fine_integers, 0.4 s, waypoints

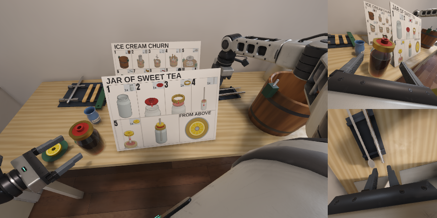R 452 -532 98, 0 0 -100, -91 42 0, 26. L 433 149 110, 44 -88 -20, -90 -44 0, 102. Base. Head -29 49. Camera 108 -38 537, 57 -32 -76, -48 -88 0
45223,-53192,9761,16904,-26461,-56,2631,43322,14876,11002,17230,-10677,13999,10166,0,0,0,-5046,8600

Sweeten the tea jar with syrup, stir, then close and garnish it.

44747,-54650,6651,18093,-25693,-13,2631,43348,14840,10981,17232,-10670,13996,10166,31,0,1,-5000,8579
